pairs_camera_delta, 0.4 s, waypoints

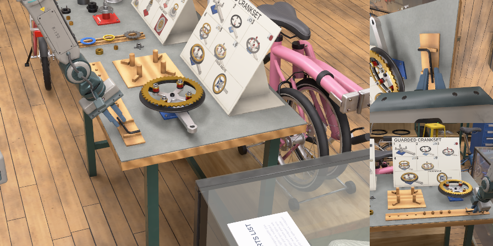R -189 -9 1756, 44 61 66, -79 62 -5, 13. Base. Camera 985, 1 -84 -54

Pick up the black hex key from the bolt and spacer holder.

position x=+7 y=+9 z=+10 rotation rx=-0.4 ry=-0.1 rz=+0.0 | base forward=+0 left=+0 turn_left=+0.0
